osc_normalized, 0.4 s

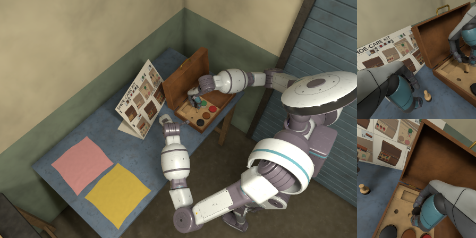R 587 -151 107, -29 10 -95, 91 -28 -30, 19, tips 22 38 153, 30 79 154, 6 77 153. L 629 77 112, -6 -21 -98, -93 36 -1, 24, tips 22 -36 153, 30 -80 154, 6 -81 155. Base. Camera 105 748 1608, 30 -43 -85, -83 -56 0

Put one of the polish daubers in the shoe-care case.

[-0.004, -0.003, -0.008, -0.011, 0.006, 0.005, 0.93, 0.000, 0.000, 0.000, 0.000, 0.000, 0.000, 0.000, 0.000, 0.000, -0.009, -0.100, -0.060, 0.248, -0.092, -0.100, 0.59, 0.000, 0.000, 0.000, 0.000, 0.000, 0.000, 0.000, 0.000, 0.000, 0.000, 0.000, 0.000]
